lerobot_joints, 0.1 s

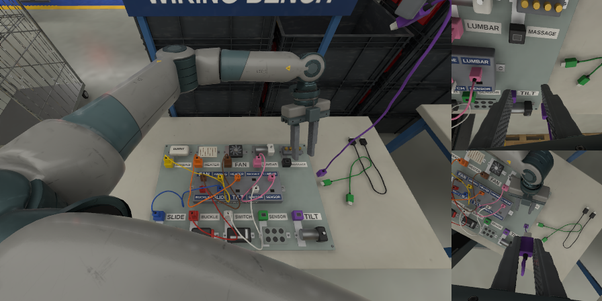R joints 137 30 -101 97 -49 98 26, 499 -134 538, 0 0 -100, 66 -75 0, 19. L joints 78 9 -86 85 -72 81 107, 497 -117 136, -44 -30 -85, 56 -83 0, 45. Torso joints 794. Base. Head 19 57. Camera 123 21 643, 51 17 -84, 32 -95 0
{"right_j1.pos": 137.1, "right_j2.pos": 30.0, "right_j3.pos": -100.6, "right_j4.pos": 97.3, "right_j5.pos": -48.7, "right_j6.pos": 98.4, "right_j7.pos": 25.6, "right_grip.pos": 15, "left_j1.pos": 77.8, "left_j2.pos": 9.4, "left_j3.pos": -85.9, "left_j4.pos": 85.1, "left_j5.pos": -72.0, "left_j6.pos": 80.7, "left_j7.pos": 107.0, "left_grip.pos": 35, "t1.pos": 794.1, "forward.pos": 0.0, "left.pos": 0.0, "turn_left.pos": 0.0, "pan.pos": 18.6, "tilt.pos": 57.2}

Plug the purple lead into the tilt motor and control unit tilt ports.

{"right_j1.pos": 135.3, "right_j2.pos": 29.2, "right_j3.pos": -101.7, "right_j4.pos": 101.7, "right_j5.pos": -49.9, "right_j6.pos": 93.4, "right_j7.pos": 28.6, "right_grip.pos": 0, "left_j1.pos": 77.7, "left_j2.pos": 9.4, "left_j3.pos": -86.0, "left_j4.pos": 85.0, "left_j5.pos": -72.0, "left_j6.pos": 80.7, "left_j7.pos": 106.9, "left_grip.pos": 35, "t1.pos": 795.3, "forward.pos": -0.1, "left.pos": -0.1, "turn_left.pos": 0.0, "pan.pos": 18.6, "tilt.pos": 57.2}
